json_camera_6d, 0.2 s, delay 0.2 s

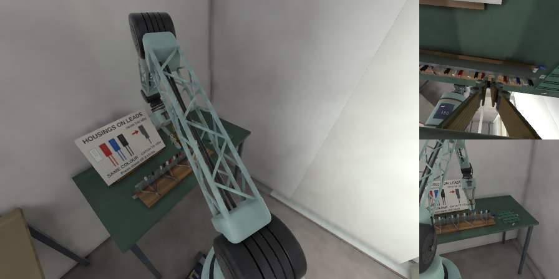R -190 30 1040, 44 86 25, 64 -49 59, 10. Camera 820, 0 -76 -65
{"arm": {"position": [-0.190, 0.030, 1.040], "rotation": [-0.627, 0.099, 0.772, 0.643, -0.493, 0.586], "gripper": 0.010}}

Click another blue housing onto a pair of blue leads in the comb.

{"arm": {"position": [-0.190, 0.035, 1.042], "rotation": [-0.628, 0.099, 0.772, 0.643, -0.493, 0.586], "gripper": 0.000}}
